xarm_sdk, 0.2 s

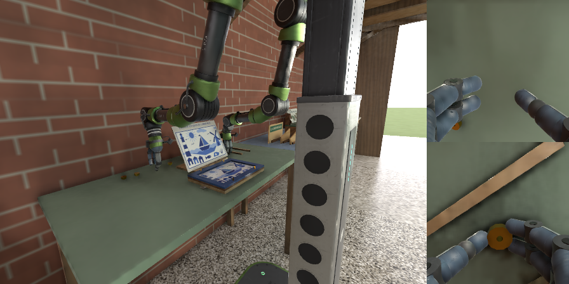R 545 -351 17, -1 0 -100, -88 47 1, 17, tips 0 -18 145, 12 17 146, -12 17 146. L 559 192 73, 29 -5 -96, -92 24 -29, 35, tips 0 27 145, 12 -25 146, -12 -26 146. Base. Camera -235 656 358, 65 -73 -21, -75 -66 -3
right.set_servo_cartesian([545.0, -351.4, 17.2, 179.7, -0.4, -117.8])
right.set_gripper_position(117)
right.move_thumb(0.0, -17.7, 144.6)
right.move_index(11.5, 16.7, 146.0)
right.move_middle(-11.5, 16.9, 146.1)
left.set_servo_cartesian([558.5, 192.3, 73.1, -162.8, 1.3, -104.4])
left.set_gripper_position(239)
left.move_thumb(0.0, 27.0, 145.4)
left.move_index(11.5, -25.5, 146.5)
left.move_middle(-11.5, -25.6, 146.3)
base.move(0.0, 0.0, 0.0)

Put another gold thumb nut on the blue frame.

right.set_servo_cartesian([544.9, -351.5, 17.3, 179.7, -0.4, -117.8])
right.set_gripper_position(14)
right.move_thumb(0.0, -11.6, 142.6)
right.move_index(11.5, 10.5, 144.1)
right.move_middle(-11.5, 11.0, 144.1)
left.set_servo_cartesian([586.7, 200.4, 74.2, -163.8, -2.6, -80.4])
left.set_gripper_position(244)
left.move_thumb(0.0, 27.4, 145.5)
left.move_index(11.5, -25.9, 146.6)
left.move_middle(-11.5, -26.1, 146.4)
base.move(0.0, -0.1, 0.0)
